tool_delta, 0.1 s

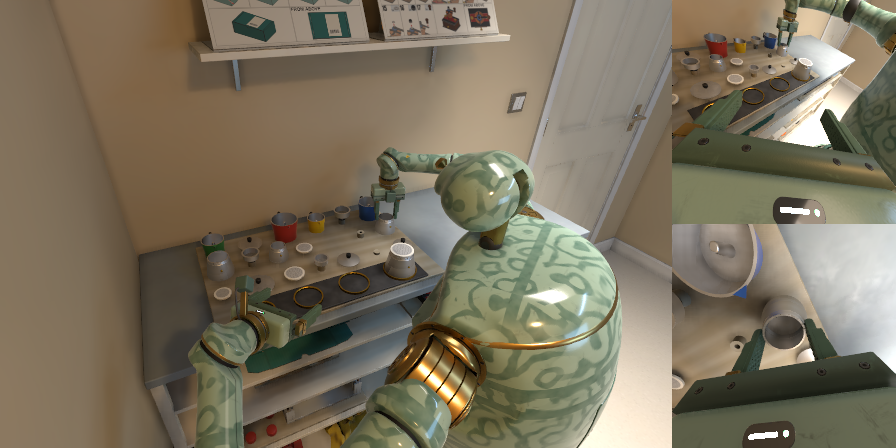R 181 704 1175, 0 100 0, 99 0 13, 56. L -91 547 570, 41 32 85, 90 -2 -43, 110. Base. Camera 1637, 0 53 85, 100 0 0

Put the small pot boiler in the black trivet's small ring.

R497497495500500500490 L500500500
